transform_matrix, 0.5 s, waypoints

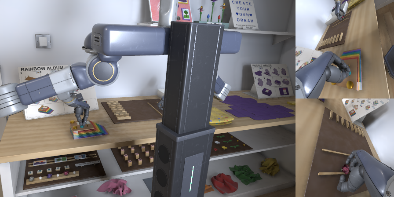R 500 -409 12, 0 0 -100, 62 78 0, 24, tips 17 19 106, 17 74 108, 6 44 74, -10 40 66, -22 39 60. L 409 173 70, 1 0 -100, -40 92 0, 0, tips 15 -42 124, 25 -48 125, 6 -50 123, -10 -41 62, -21 -40 56. Base. Camera -657 515 556, 79 -53 -30, -54 -84 6
right matrix: -0.781 0.624 0.003 0.500 0.624 0.781 -0.003 -0.409 -0.004 0.000 -1.000 0.012; gripper: 0.024; thumb: 0.017 0.019 0.106; index: 0.017 0.074 0.108; middle: 0.006 0.044 0.074; ring: -0.010 0.040 0.066; little: -0.022 0.039 0.060
left matrix: -0.915 -0.403 0.008 0.409 -0.403 0.915 0.004 0.173 -0.009 0.001 -1.000 0.070; gripper: 0.000; thumb: 0.015 -0.042 0.124; index: 0.025 -0.048 0.125; middle: 0.006 -0.050 0.123; ring: -0.010 -0.041 0.062; little: -0.021 -0.040 0.056
base: 0.000 0.000 0.000

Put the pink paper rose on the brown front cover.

right matrix: -0.781 0.624 -0.005 0.502 0.624 0.781 0.002 -0.409 0.005 -0.002 -1.000 0.012; gripper: 0.018; thumb: 0.017 0.023 0.106; index: 0.017 0.069 0.108; ring: -0.010 0.041 0.065; little: -0.021 0.039 0.060
left matrix: -0.914 -0.406 0.003 0.408 -0.406 0.914 -0.002 0.175 -0.002 -0.003 -1.000 0.054; thumb: 0.016 -0.049 0.122; index: 0.023 -0.044 0.123; middle: 0.006 -0.049 0.124; ring: -0.010 -0.041 0.061; little: -0.021 -0.040 0.055
